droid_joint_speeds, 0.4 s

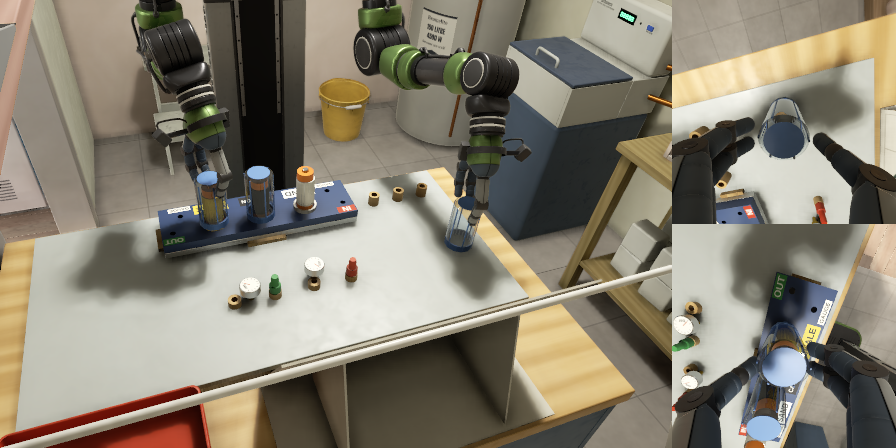R joints -5 -8 126 12 -81 161, 452 -167 146, 0 -2 -100, -90 -43 1, 47, tips 0 -33 145, 12 32 147, -12 31 147. L joints 13 9 102 18 -75 154, 571 300 113, 0 0 -100, 97 -25 0, 63, tips 0 41 146, 12 -40 147, -12 -40 146. Torso joints 734. Base. Camera 1239 -172 722, -72 23 -66, 26 96 5

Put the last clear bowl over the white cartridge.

[0.00, 0.00, 0.00, 0.00, 0.00, 0.00, 0.74, 0.000, 0.000, 0.000, 0.000, 0.000, 0.000, 0.000, 0.000, 0.000, 0.00, 0.00, -0.01, 0.00, 0.01, -0.01, 0.62, 0.000, -0.014, 0.000, 0.000, 0.013, 0.000, 0.000, 0.013, 0.000, 0.000, 0.000, 0.000, 0.000]
